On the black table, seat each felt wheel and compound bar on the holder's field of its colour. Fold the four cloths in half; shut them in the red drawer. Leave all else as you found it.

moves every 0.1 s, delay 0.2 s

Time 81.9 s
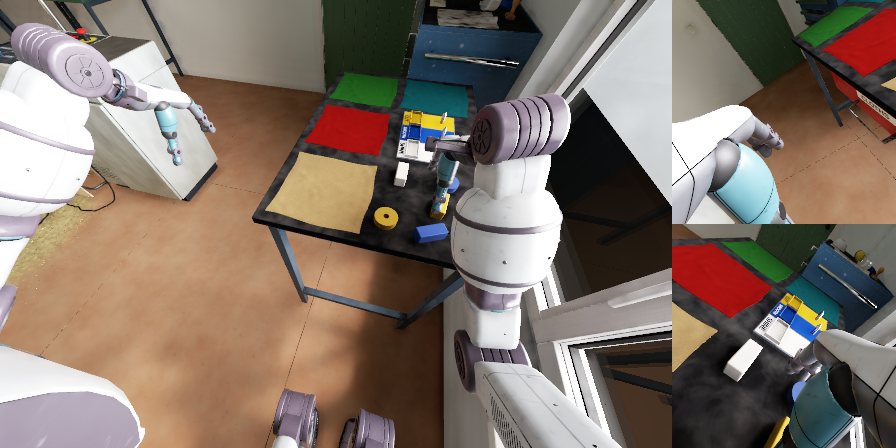C555 R561597352500600500523500597119t521486652i530630654m506630655e578631260 L402589383500600500478500402119t521513652i530370654m506370654e348589270 E513555

hold
E510493
E534475
E568450
E601427
E621412
E623411
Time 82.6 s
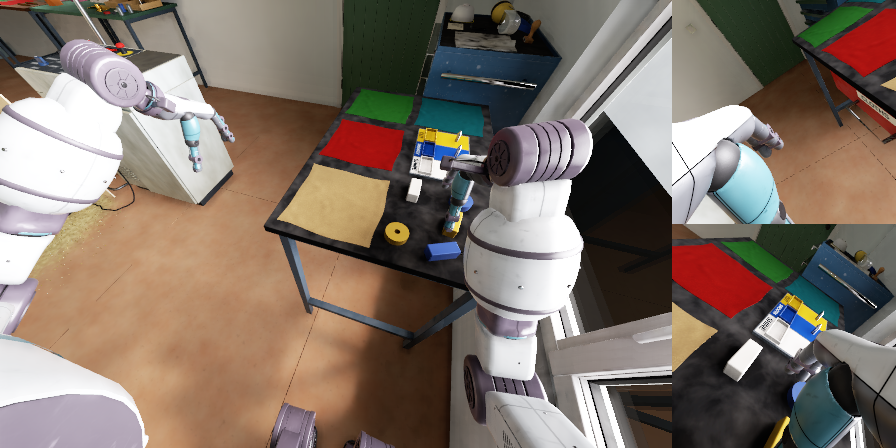C551 R573598343500600500533500594119t521486652i530630654m506630655e580633250 L419590391500600500468500405119t521513652i530370654m506370654e353590284 E519551

E605423
E572447
hold
hold
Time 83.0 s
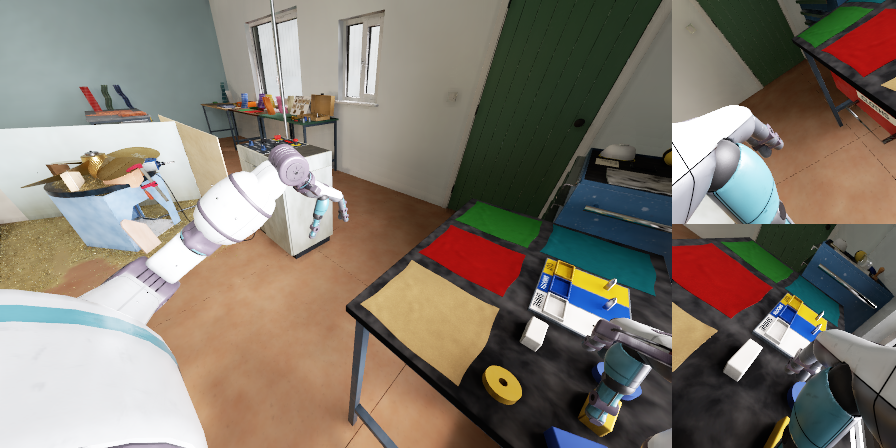C530 R616605291500600500573500568119t521486652i530630654m506630655e579640205 L503597406500600500427500431119t521513652i530370654m506370654e394597343 E547531

hold
hold
hold
hold
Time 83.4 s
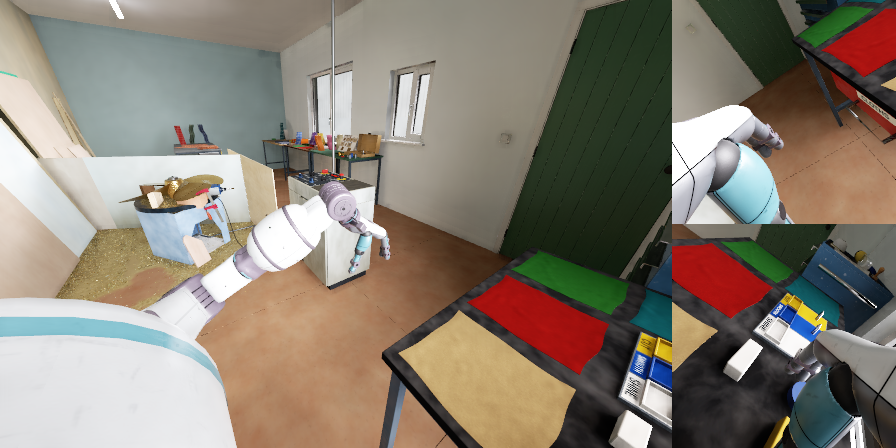C525 R624608273500600500582500557119t521486652i530630654m506630655e575642193 L527599403500600500419500442119t521513652i530370654m506370654e411599355 E555525

hold
E490504
E467511
E434521
E400531
E372539
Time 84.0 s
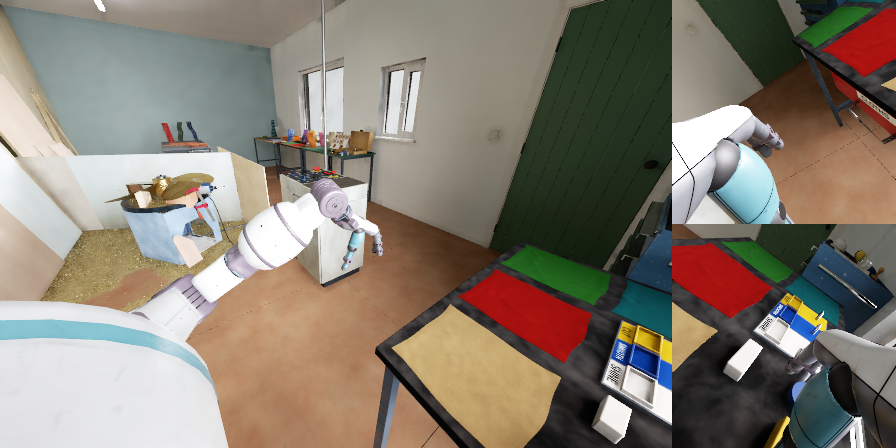C526 R621607281500600500578500562119t521486652i530630654m506630655e577641198 L516599404500600500422500437119t521513652i530370654m506370654e403599349 E551526

E355544
E350546
E358544
E378538
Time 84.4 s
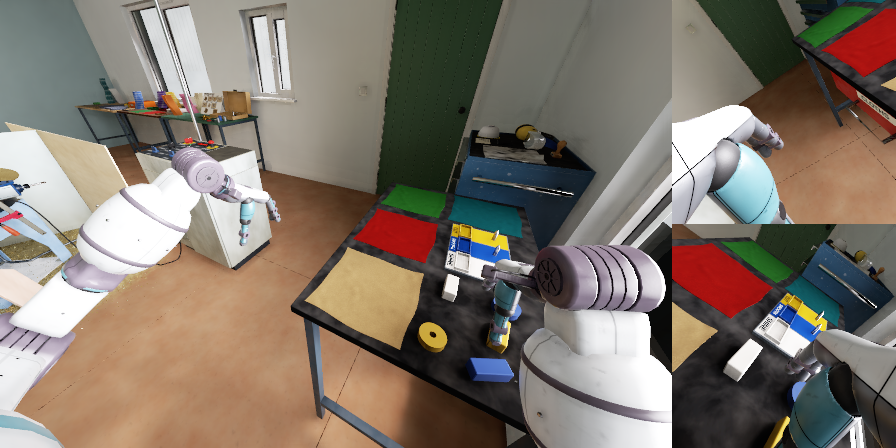C535 R578604336500600500537500593119t521486652i530630654m506630655e581638242 L426595391500600500464500407119t521513652i530370654m506370654e355595287 E522535

E409528
E446517
hold
hold
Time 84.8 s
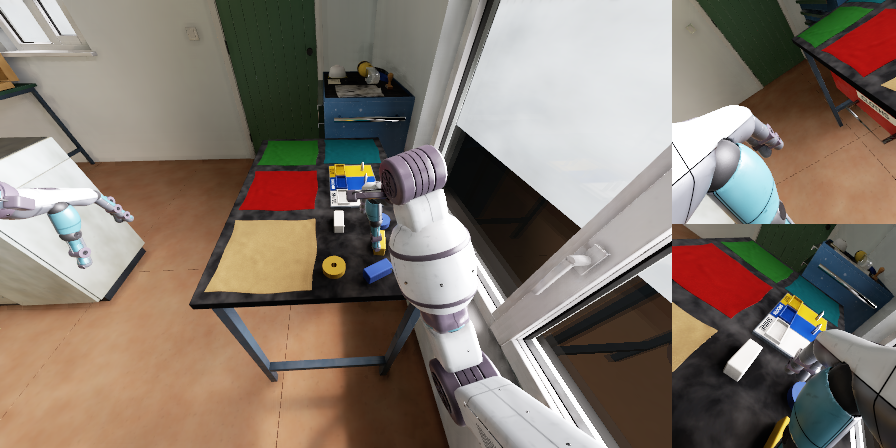C544 R518601362500600500488500599119t521486652i530630654m506630655e565635282 L358592338500600500513500401119t521513652i530370654m506370654e345592213 E493544

hold
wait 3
R500499500 L500499500
R500495500e499496500 L500495500e498492498
R500488500e498490499 L500488500e495481496
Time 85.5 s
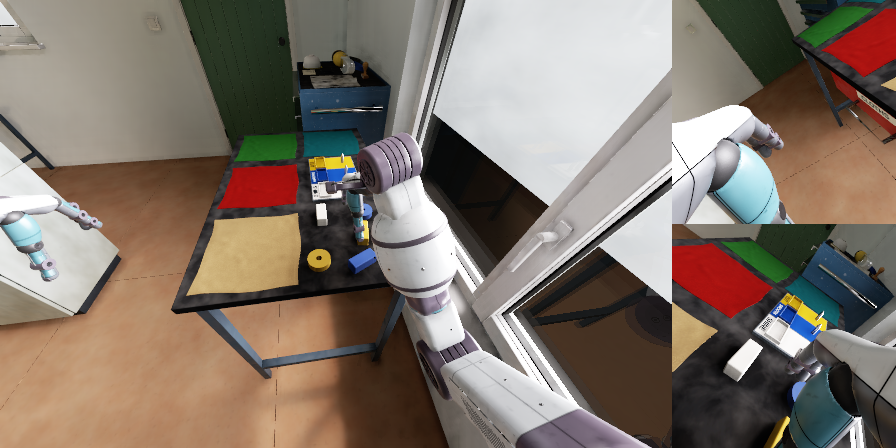C545 R510600364500600500483500599119t521486652i530630654m506630655e562635285 L352592330500600500518500402119t521513652i530370654m506370654e346592205 E490545

R500481500e497482499 L500481500e494472494
R500475500e497478500 L500475500e495468495
R500470500501500500500e496475502 L500471500501500500500e495466496
R500471500e497475502 L500471500e495468497
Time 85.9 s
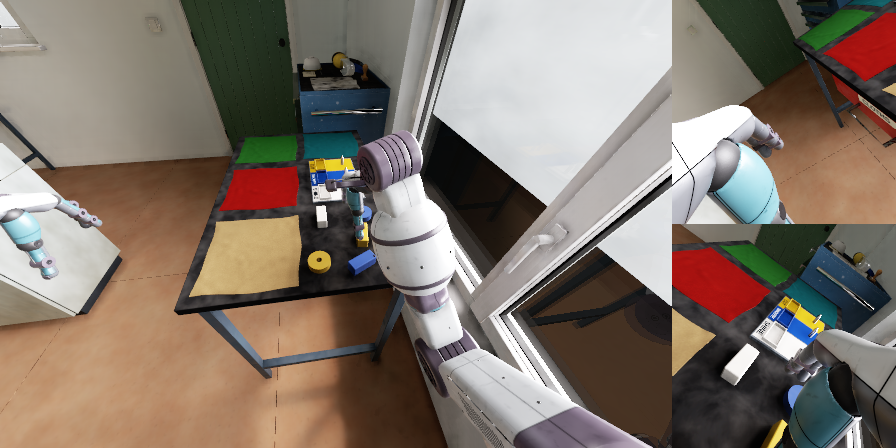C545 R510599364500600500483500599119t521486652i530630654m506630655e561634287 L352591331500600500518500402119t521513652i530370654m506370654e344589205 E490545

R500476500e498477500 L500476500e497472497
R500478500e499478499 L499478500e498474498
R500479500e499478499 L499479500e499475498
R500478500e499478499 L500478500e499475498
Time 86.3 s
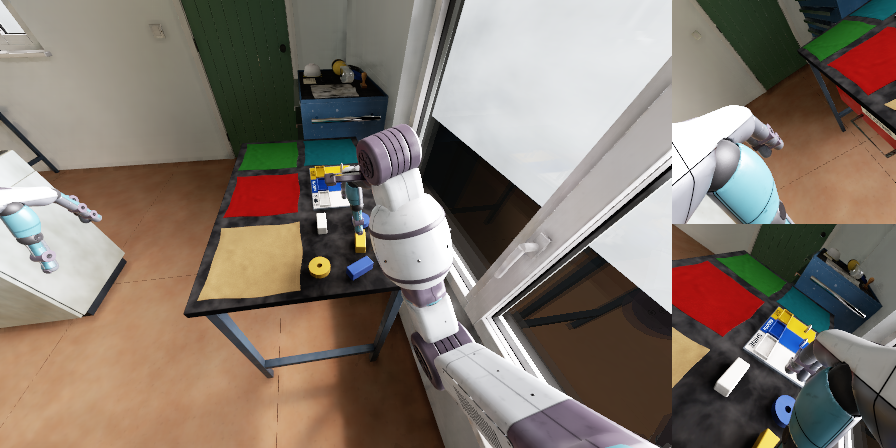C545 R510597367500600501483499599119t521486652i530630654m506630655e559634290 L352589334499600501518501402119t521513652i530370654m506370654e342585206 E490545

R500478500e499477499 L501477500e498474498
R500478501e499477498 L500478500e499474498
R500478500e499477497 L500478500e499474497
R500479500e499477496 L500479500e499473497
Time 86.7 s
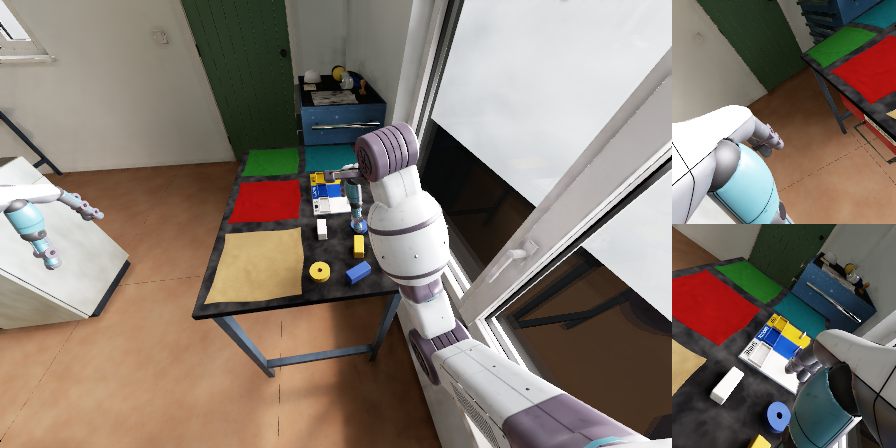C545 R509597369500600501483499599119t521486652i530630654m506630655e558634291 L351589336499600501518501402119t521513652i530370654m506370654e341584207 E490545

R500481500e500478494 L500481499e499473496
R500487500e502480490 L500487499e500476495
R500495499499500500500e502487489 L500495500499500500500e500482495
R500501499 L500501500e500491497
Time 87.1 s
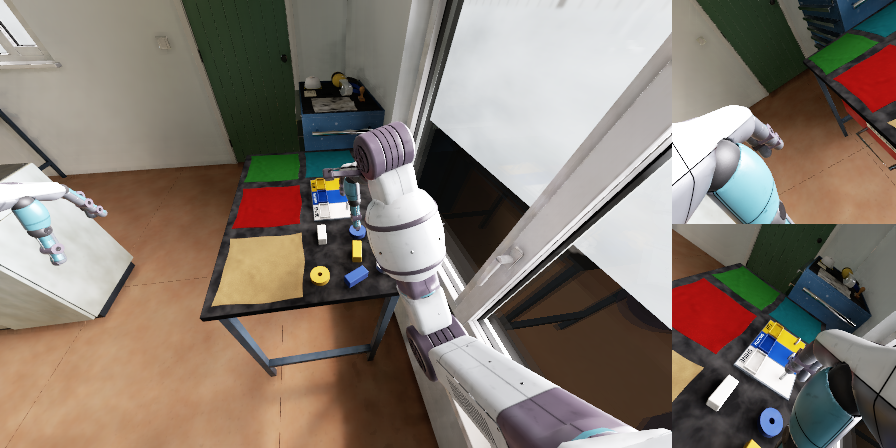C545 R509599372500600501483499598119t521486652i530630654m506630655e558634293 L351590339499600501518501402119t521513652i530370654m506370654e340583209 E490545

hold
hold
hold
hold
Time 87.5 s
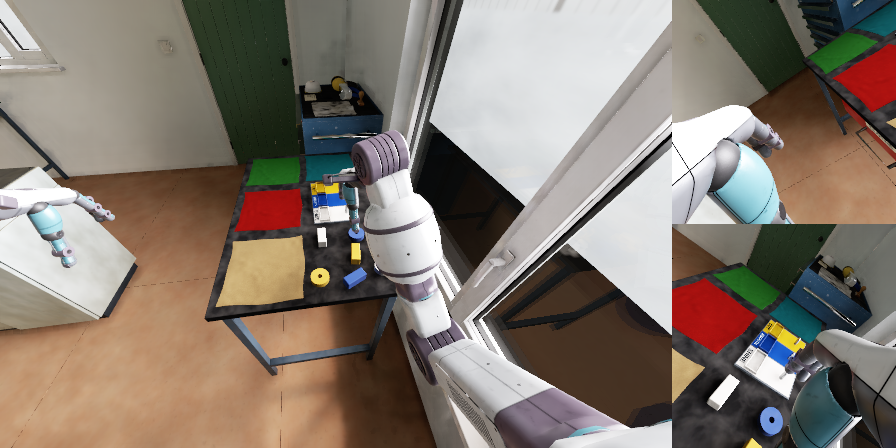C545 R508603374500600500483500598119t521486652i530630654m506630655e558636292 L350595341500600500518500402119t521513652i530370654m506370654e340583210 E490545

B500501500
B500504500
B500508500
R499500500 B500512500
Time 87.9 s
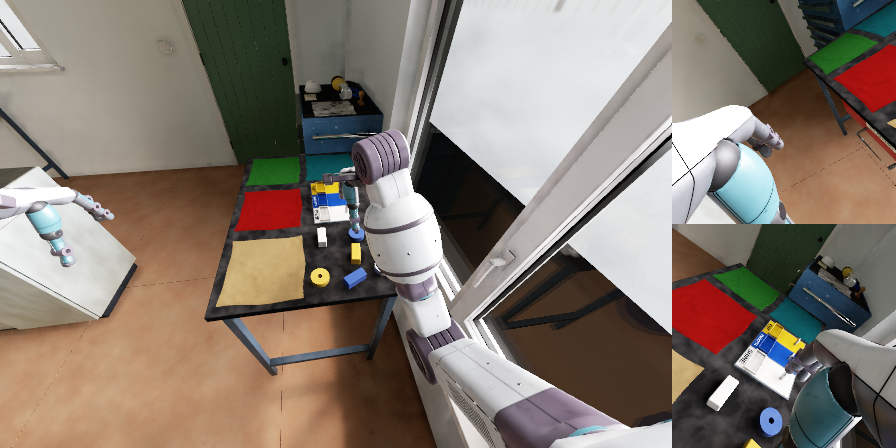C545 R508603374500600500483500598119t521486652i530630654m506630655e558636292 L350594341499600500518500402119t521513652i530370654m506370654e340583210 E490545

B500516500
B500520500
B500524500
B500528500
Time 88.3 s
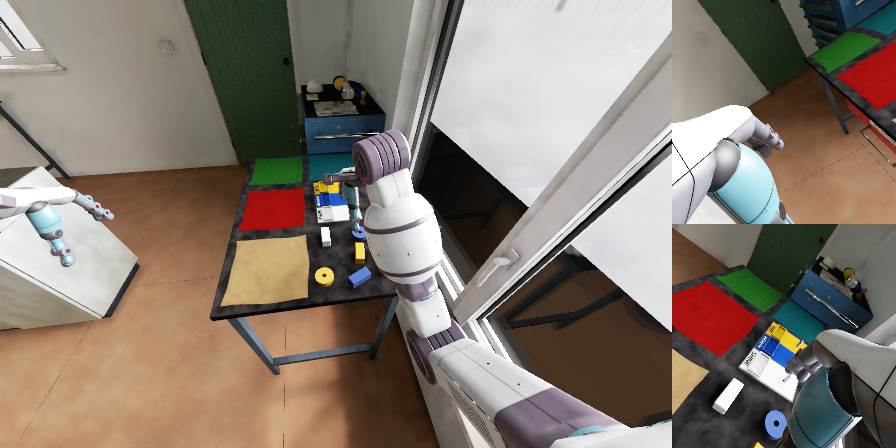C545 R508603374500600500483500598119t521486652i530630654m506630655e558636292 L350594341499600500518500402119t521513652i530370654m506370654e340583210 E490545

B500531500
B500534500
B500536500
B500537500
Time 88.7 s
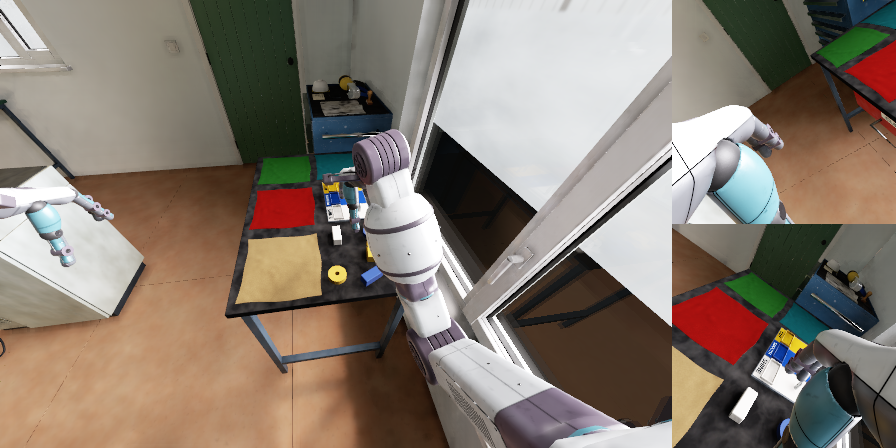C545 R508603374500600500483500598119t521486652i530630654m506630655e558636292 L350594341499600500518500402119t521513652i530370654m506370654e340583210 E490545

B500538500
B500540500
B500541500
B500541500
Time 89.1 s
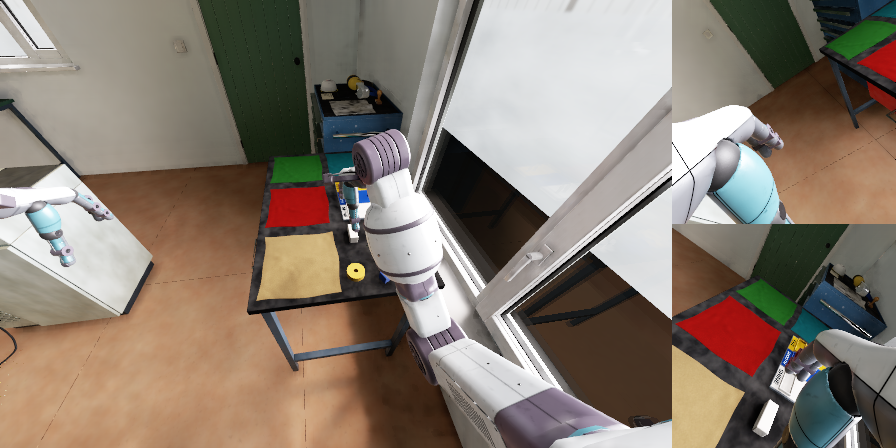C545 R508603374500600500483500598119t521486652i530630654m506630655e558636292 L350594341499600500518500402119t521513652i530370654m506370654e340583210 E490545

B500540500
B500539500
B500538500
B500536500
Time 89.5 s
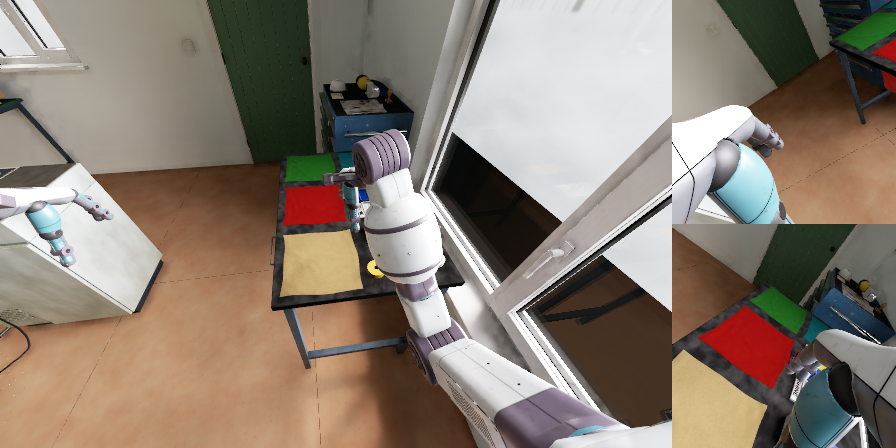C545 R509603374500600500483500598119t521486652i530630654m506630655e558636292 L350594341500600500518500402119t521513652i530370654m506370654e340583210 E490545

B500534500
B500531500
B500529500
B500525500
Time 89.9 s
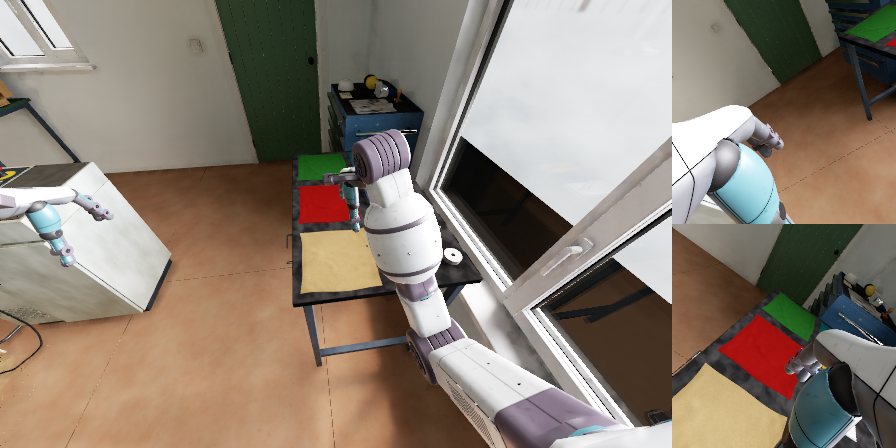C545 R509603374500600500483500598119t521486652i530630654m506630655e558636292 L350594341500600500518500402119t521513652i530370654m506370654e340583210 E490545

B500522500
B500518500
B500514500
B500509500
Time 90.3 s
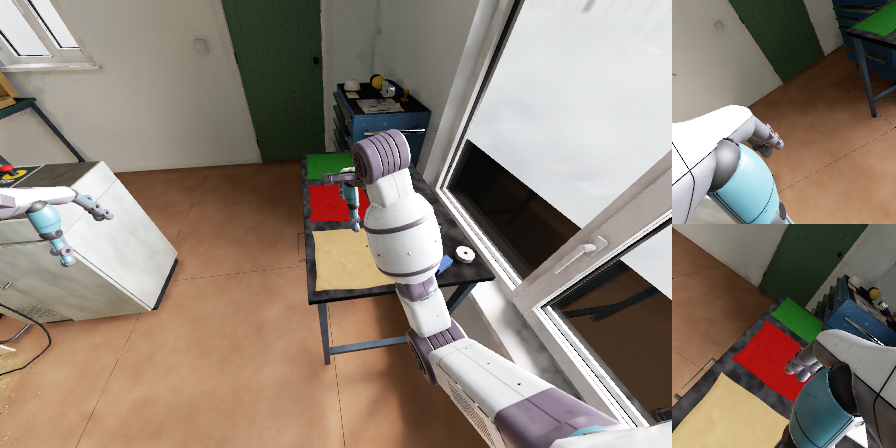C545 R509603374500600500483500598119t521486652i530630654m506630655e558636292 L350594341500600500518500402119t521513652i530370654m506370654e340583210 E490545

B500505500
hold
B500501498
B500503496
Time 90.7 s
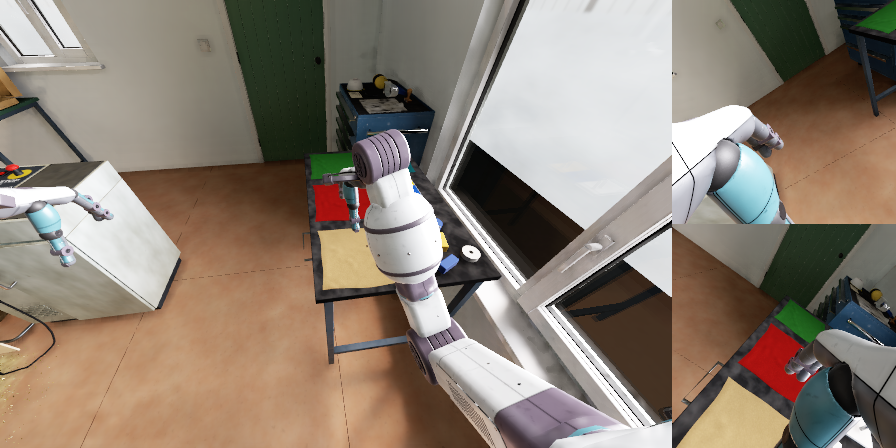C545 R509603374500600500483500598119t521486652i530630654m506630655e558636292 L350594341500600500518500402119t521513652i530370654m506370654e340583210 E490545

B500506494
B500508492
B500510489
B500512487
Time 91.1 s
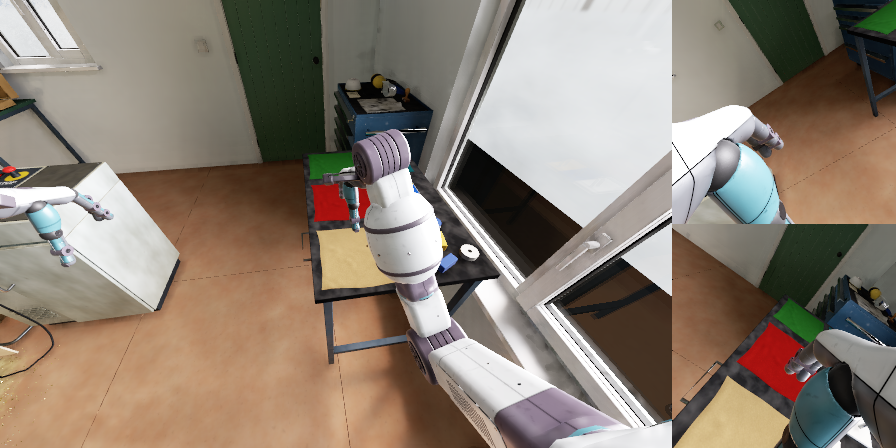C545 R508603374500600500483500598119t521486652i530630654m506630655e557636292 L350594341499600500518500402119t521513652i530370654m506370654e339583210 E490545

B500513485
B500515483
B500517481
B501519479
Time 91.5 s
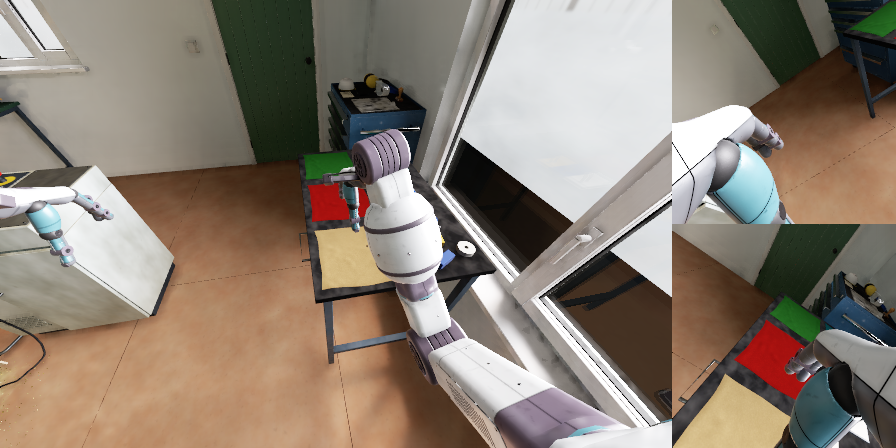C545 R508603374500600500483500598119t521486652i530630654m506630655e558636292 L350594341499600500518500402119t521513652i530370654m506370654e340583210 E490545

B501520477
B501522475
B500523473
B500525471
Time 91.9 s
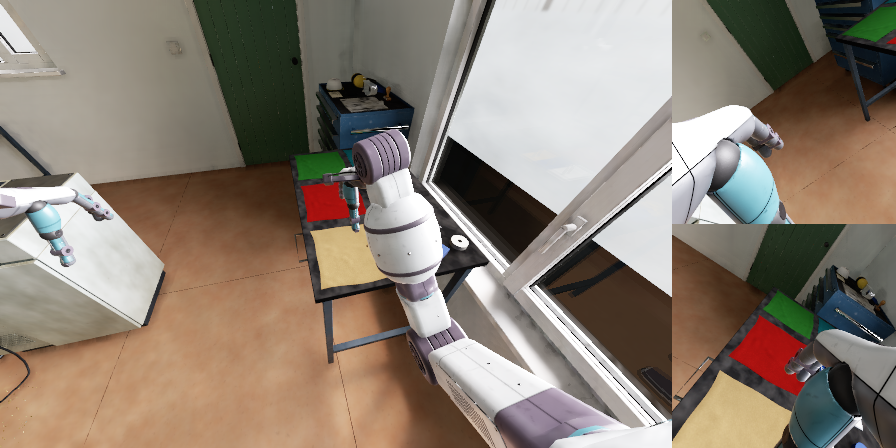C545 R509603374500600500483500598119t521486652i530630654m506630655e558636292 L350594341499600500518500402119t521513652i530370654m506370654e340583210 E490545

B501527469
B501529468
B501530466
B501531465
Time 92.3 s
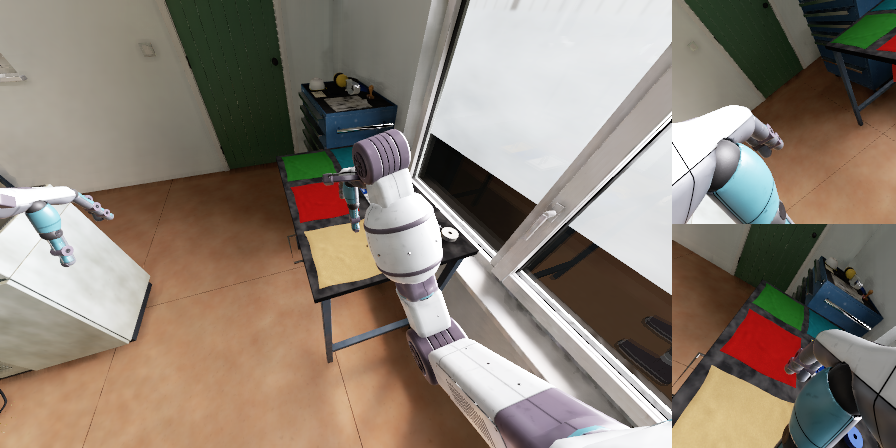C545 R508603374500600500483500598119t521486652i530630654m506630655e558636292 L350594341499600500518500402119t521513652i530370654m506370654e340583210 E490545

B501532463
B501534462
B501535460
B501536459
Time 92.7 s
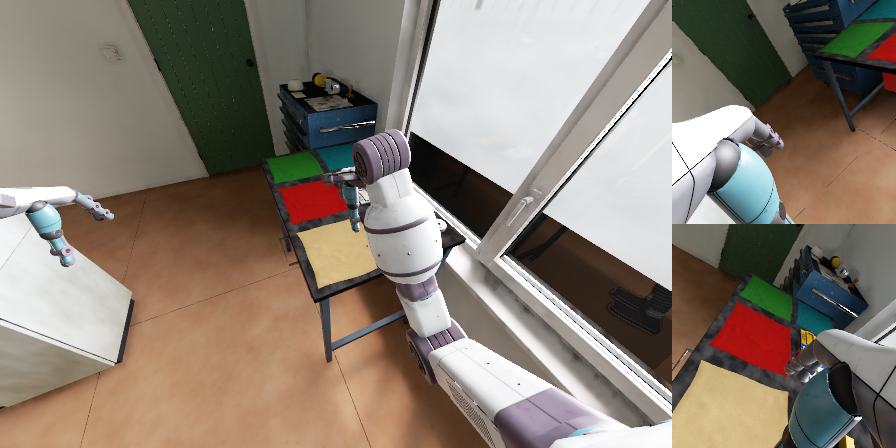C545 R508603374500600500483500598119t521486652i530630654m506630655e558636292 L350594341499600500518500402119t521513652i530370654m506370654e340583210 E490545

B502537458
B502538457
B502539455
B501540454
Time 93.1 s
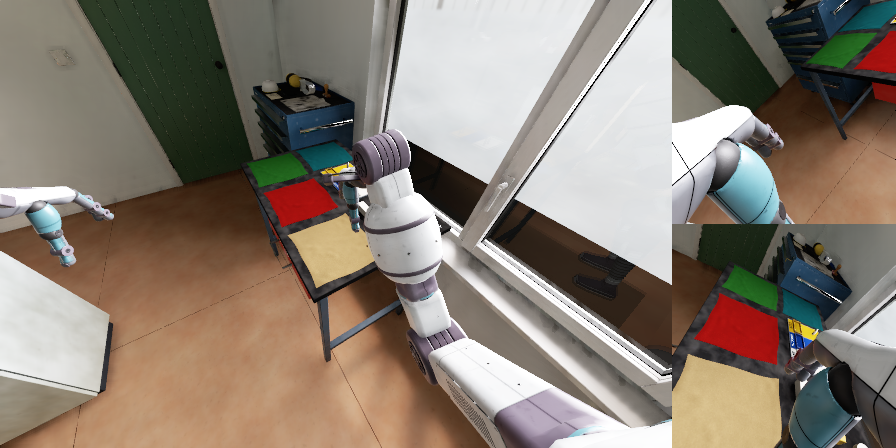C545 R509603374500600500483500598119t521486652i530630654m506630655e558636292 L350594341499600500518500402119t521513652i530370654m506370654e340583210 E490545

B501541454
B502541454
B502542453
B502542452
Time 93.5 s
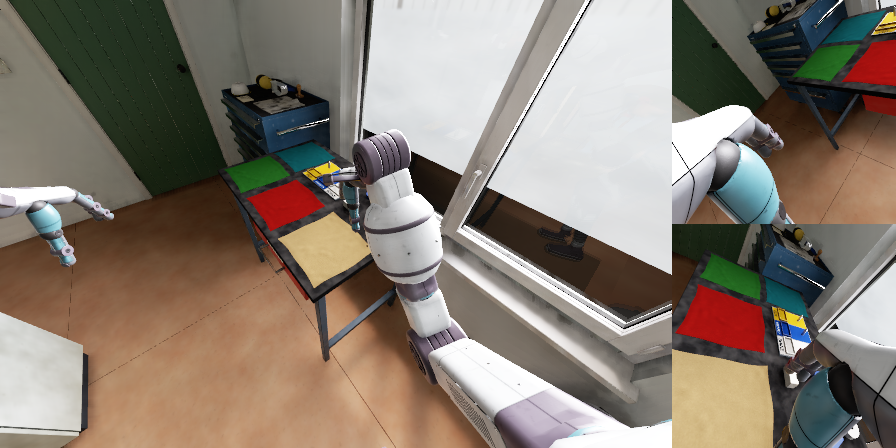C545 R509603374500600500483500598119t521486652i530630654m506630655e558636292 L350594341499600500518500402119t521513652i530370654m506370654e340583210 E490545

B502543451
B502543451
B502543451
B502543451
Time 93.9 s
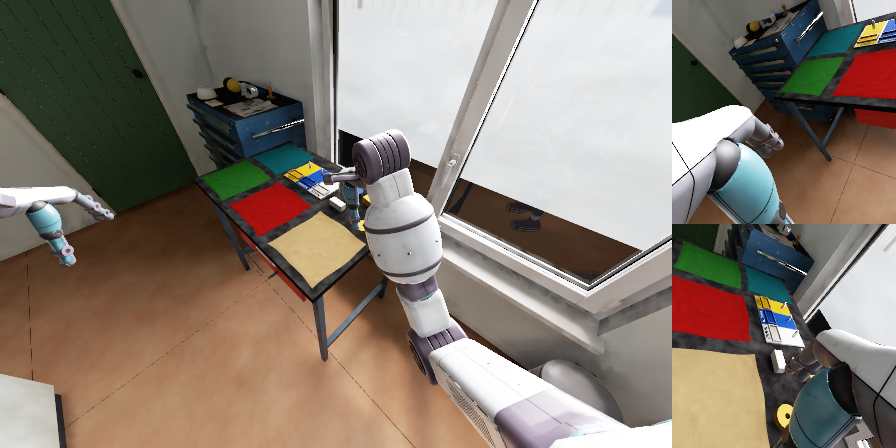C545 R509603374500600500483500598119t521486652i530630654m506630655e558636292 L350594341499600500518500402119t521513652i530370654m506370654e340583210 E490545

B502543450
B502543450
B502543451
B502543452
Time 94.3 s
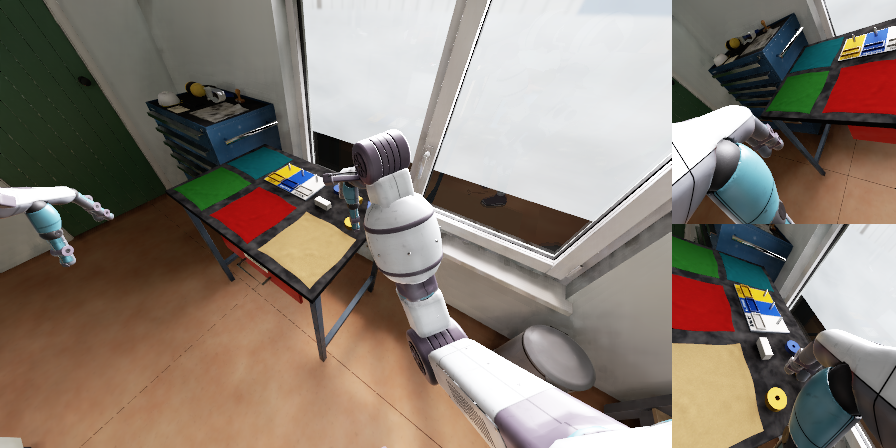C545 R509603374500600500483500598119t521486652i530630654m506630655e558636292 L350594341499600500518500402119t521513652i530370654m506370654e340583210 E490545

B502543452
B502543452
B501542452
B501541453
